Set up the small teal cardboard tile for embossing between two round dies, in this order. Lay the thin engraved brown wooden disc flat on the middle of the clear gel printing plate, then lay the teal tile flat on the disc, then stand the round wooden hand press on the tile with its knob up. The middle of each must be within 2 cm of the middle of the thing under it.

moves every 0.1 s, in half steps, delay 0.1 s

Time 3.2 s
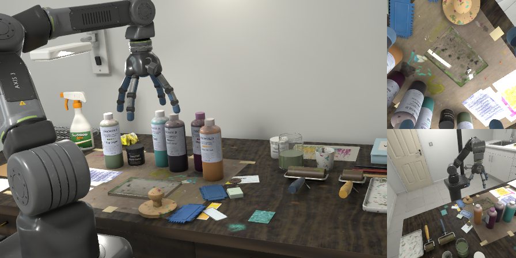C515 R460573576500600500409500542150t500414647i586500647m500586647r414500647e392519515

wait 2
R498496501503500500500
R498490504506498501500
R495484507508496501500
R492476509512494503500
R489468512517492502500e497486480
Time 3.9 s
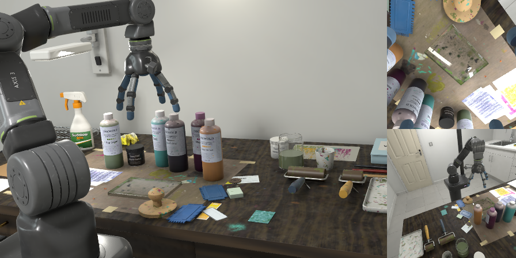C515 R460571576500600502409499541150t500414647i586500647m500586647r414500647e392519514

R488458514522490502500e494484474
R488450514525488503500e493482469
R486442514528486503500e494478464
R485436510528486503500
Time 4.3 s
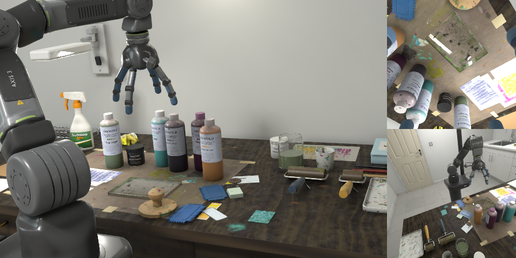C515 R458566579498599513407494536150t500414647i586500647m500586647r414500647e391516510

R482432507530486502500
R483430501528486503500
R483428495527486502500
R484428487524486501500
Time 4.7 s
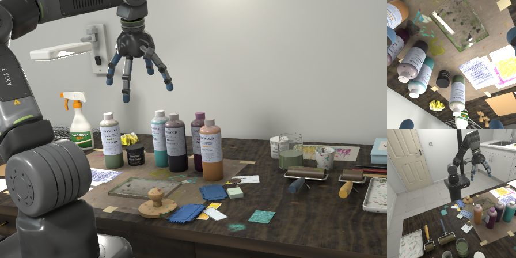C515 R455555581495596528405488527150t500414647i586500647m500586647r414500647e391512503

R484428480523484500500
R484430474520484499500e502474442
R485434468517484499500e507474438
R488438463514486499500e511474437
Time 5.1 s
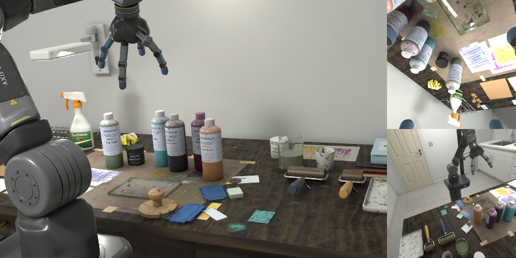C515 R452544578493592540403485517150t500414647i586500647m500586647r414500647e390508495

R492442458513486500500e514474438
R496446454512486503500e520476438
R501450453511484504500e525476439
R506456454511484504500e529476441
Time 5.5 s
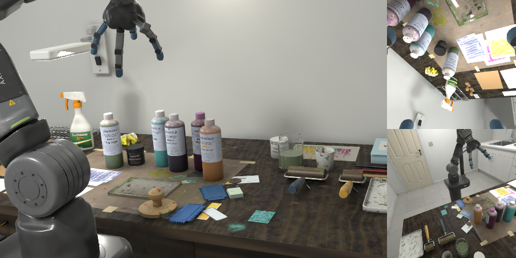C515 R451534572490588546402484509150t500414647i586500647m500586647r414500647e392504485

R511462453509484505500e535478441
R515470455509484505500e540478445
R519480457508484507500e545480448
R523488458506484508500e549482453
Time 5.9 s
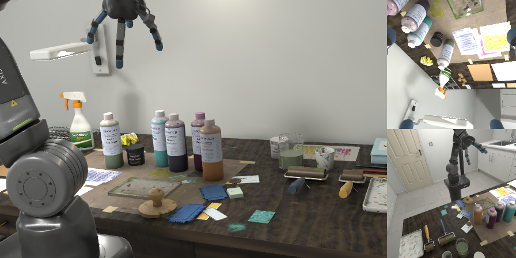C515 R452527565483585550402481499150t500414647i586500647m500586647r414500647e397501476

R527498460503484510500e554484459
R531508465502484512500e556484465
R532518469500484513500e560486472
R533526474499484511500e562488478
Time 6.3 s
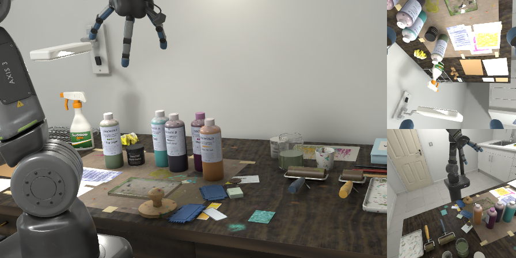C515 R455526559475583551403477490150t500414647i586500647m500586647r414500647e405498468

R534536478496484511500e561490484
R532544482493484511500e561492492
R530554486490484510500e561494500
R527560489489484512500e559496506
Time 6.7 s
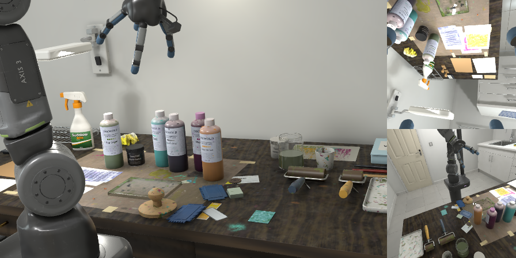C515 R460531555466581547406471482150t500414647i586500647m500586647r414500647e414496465

R524566491488484510500e555498515
R521572494485484510500e553500521
R517576496483484508500
R515578496482482507500
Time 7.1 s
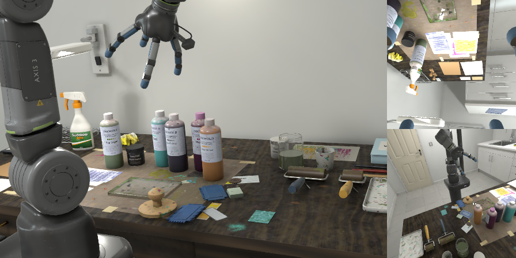C515 R464541553457582538410464476150t500414647i586500647m500586647r414500647e423496467

R512578496481482505500
R509578495480482503500
R505578496478482502500e528506544
R501576494477482500500e520508548
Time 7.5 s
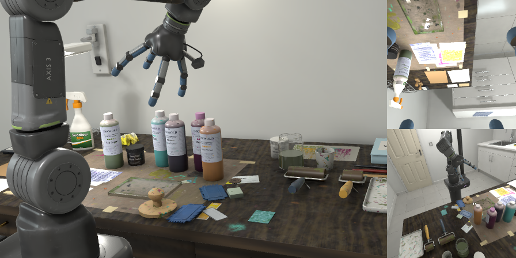C515 R466553552451583526414458471150t500414647i586500647m500586647r414500647e430496473

R498576494478482498500e513508551
R497576493476482496500e505510555
R497570490476482496500e501510553
R497562490478484495500e497510551
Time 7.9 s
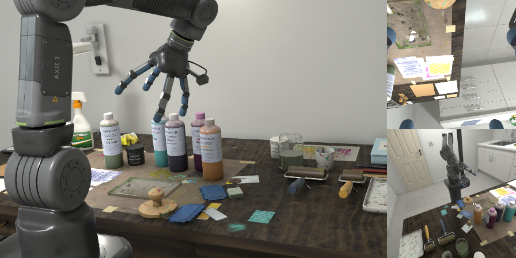C515 R466565550449585511417454468150t500414647i586500647m500586647r414500647e433497480

R497556490479484493500e493510549
R501550492480486491500e488512548
R506542495481490489500e484512547
R514536502483494485500e482514548
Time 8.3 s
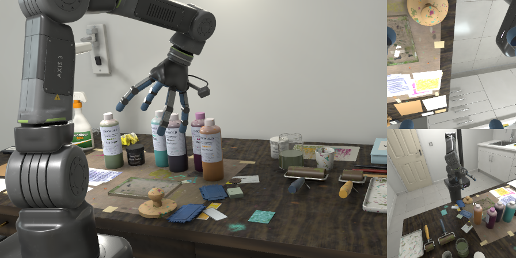C515 R465574548451587496418453467150t500414647i586500647m500586647r414500647e432499488

R522530508486498483500e479514548
R531522519490504478500e476516547
R541514529493510472500e475516546
R550504537496514470500e474518544
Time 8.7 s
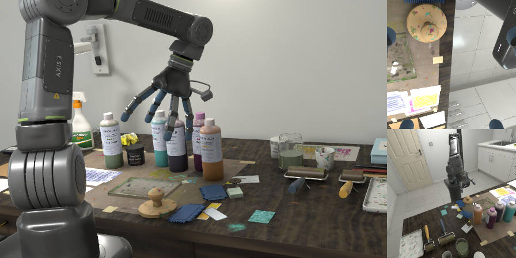C515 R469580549460591488414459470150t500414647i586500647m500586647r414500647e428502497

R557496542501516469500e476518540
R559490545505518468500e477518539
R558484546506518467500e478516533
R556480545508518468500e480516529
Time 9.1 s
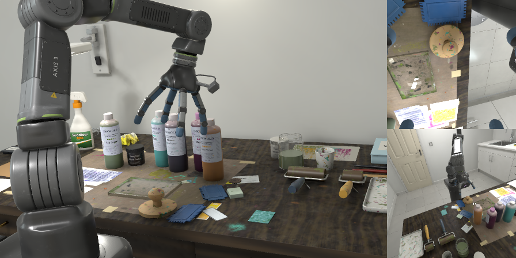C515 R479579556475596491406474478150t500414647i586500647m500586647r414500647e425505504

R551476544507518471500e483514527
R545474541509516472500e483514524
R539476536507514477500e485512520
R532478531507510479500e487510516
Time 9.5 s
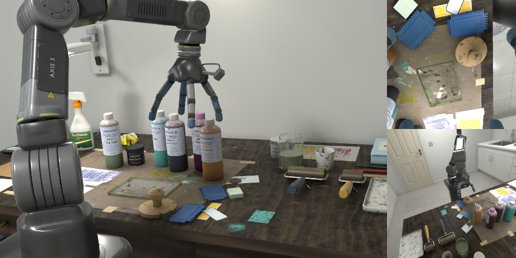C515 R486576562489599495402488485150t500414647i586500647m500586647r414500647e423506507

R526482523506508485500e492508512
R519486518506506488500e493506508
R512490511
hold
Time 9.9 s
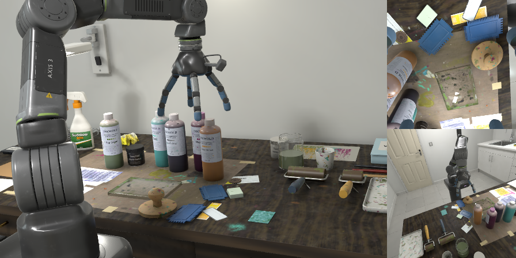C515 R491573566498600499401498490150t500414647i586500647m500586647r414500647e421508509

R503498503
hold
hold
hold
R520510499t500503500i497500500m500497500r503500500e505512519
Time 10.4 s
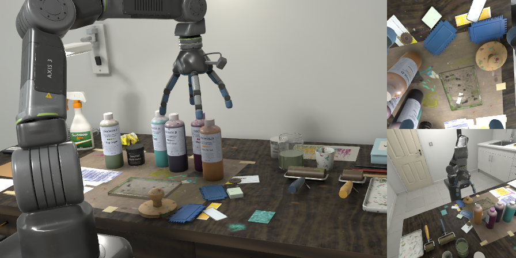C515 R492573567500600500400500491150t500414647i586500647m500586647r414500647e421508510

R544522498t500509500i491500500m500491500r509500500e513526538
R577538503t500512500i488500500m500488500r512500500e534540558
R599550508t500510500i489500500m500489500r511500500
R613562522t500508500i489500500m500489500r511500500
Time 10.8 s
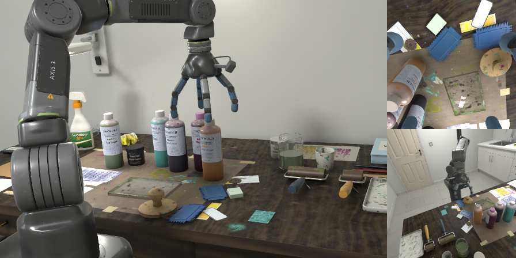C515 R499576567500600500400500491135t500424647i575500647m500575647r425500647e423511514

R616568535t500506500i489500500m500489500r511500500
R606572558t500505500i489500500m500489500r511500500
R590576577t500506500i489500500m500489500r511500500
R569590583t500507500i489500500m500489500r511500500
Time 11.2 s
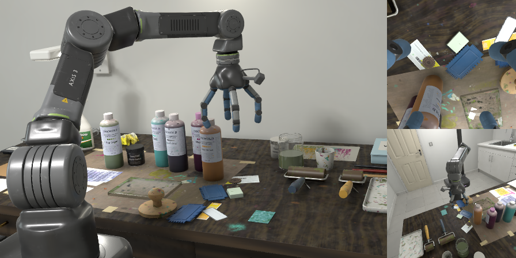C515 R517586573500600499400500491115t500432647i563500647m500563647r437500647e436522525

R550604578t500508500i489500500m500489500r511500500
R535612559t500508500i489500500m500489500r511500500
R520610541t500509500i495500500m500495500r505500500
R510594522t500509500i495500500m500495500r505500500
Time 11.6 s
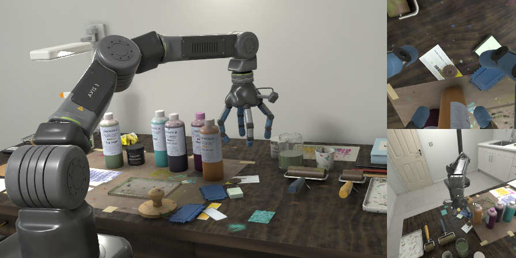C515 R525602585500600499400500491093t500442647i550500647m500550647r450500647e449537533

R506574511t500508500
R503546503t500502499i494500499m500494499r506500499
Rt500510498i482500496m500482496r518500496
Rt500501500i499500500m500499500r501500500
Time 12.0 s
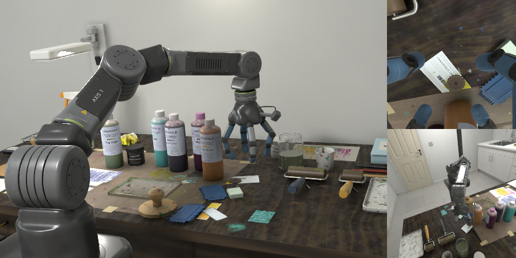C515 R526614587500600500400500491076t500451646i543500646m500543646r457500646e451543536

Rt500502501i504500501m500504501r496500501
hold
Ri505500500m500505500r495500500
R498504501t500499500i503500500m500503500r497500500
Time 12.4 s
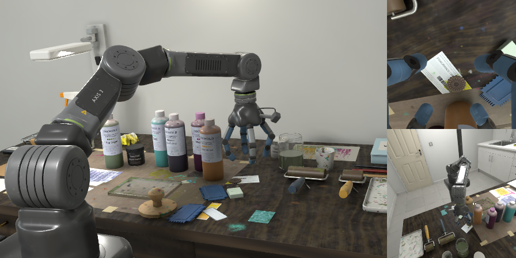C515 R526614587500600500400500491077t500452647i546500647m500546647r454500647e451543536

R496520508500494500500t500494500i508500500m500508500r492500500
R494540518500488500500t500492499i509500500m500509500r491500500
R490560529500478500500m500507500r493500500
R488570533500472500500
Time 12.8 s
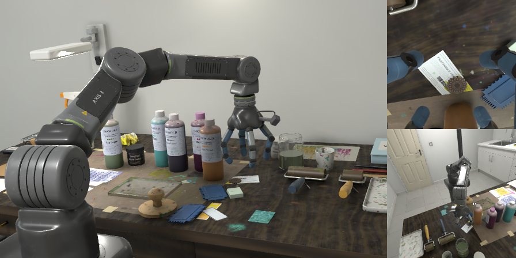C515 R525618588500600500401500487091t500446647i553500647m500553647r447500647e451544536

R485568530500474500500t500499500
R485556523500482500500
R488536514
R492520506
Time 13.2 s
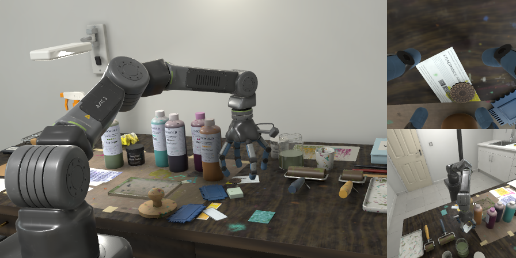C515 R523628593500600500403500475094t500444646i555500647m500555647r445500647e451549538

hold
hold
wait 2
R499494498500504500500t500506500i494500500m500495500r505500500
R496488495500508500500t500511500i489500500m500489500r511500500
